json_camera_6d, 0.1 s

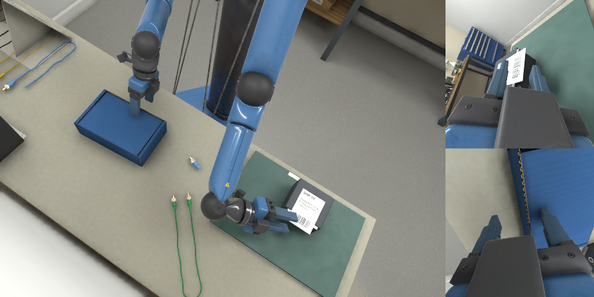R -262 -143 997, -24 62 75, -39 64 -66, 70. L 184 207 857, 91 27 31, -40 76 51, 38. Base. Camera 1754, 13 -43 -89
{"right": {"position": [-0.262, -0.143, 0.997], "rotation": [0.888, 0.453, -0.083, -0.390, 0.644, -0.658], "gripper": 0.070}, "left": {"position": [0.184, 0.207, 0.857], "rotation": [0.098, 0.594, -0.799, -0.400, 0.758, 0.515], "gripper": 0.038}, "base": [0.000, 0.000, 0.000]}

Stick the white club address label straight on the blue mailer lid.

{"right": {"position": [-0.262, -0.142, 0.998], "rotation": [0.888, 0.453, -0.083, -0.391, 0.647, -0.655], "gripper": 0.071}, "left": {"position": [0.195, 0.200, 0.863], "rotation": [0.096, 0.593, -0.799, -0.401, 0.758, 0.514], "gripper": 0.030}, "base": [0.000, 0.000, 0.000]}
